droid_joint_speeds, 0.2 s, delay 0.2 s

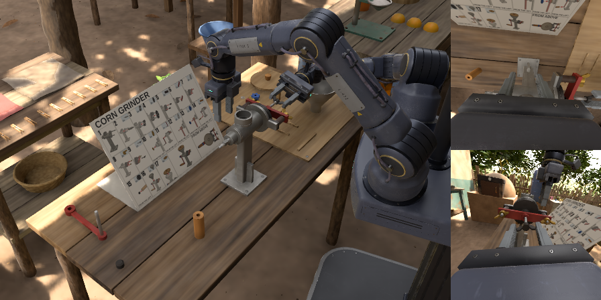R joints 73 100 79 111 142 -37 -94, 453 -70 1014, 25 97 -1, 94 -24 25, 41. L joints -18 47 -6 72 -16 67 6, 567 106 1045, 0 0 -100, -25 -97 0, 43. Torso joints 597. Base. Camera 94 1148 1856, 32 -70 -64, -91 -40 -1

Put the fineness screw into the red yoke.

[0.02, 0.01, -0.02, 0.03, -0.02, 0.02, -0.01, 0.72, 0.00, 0.00, 0.00, 0.00, 0.00, 0.00, 0.00, 0.60, 0.000, 0.000, 0.000, 0.00]
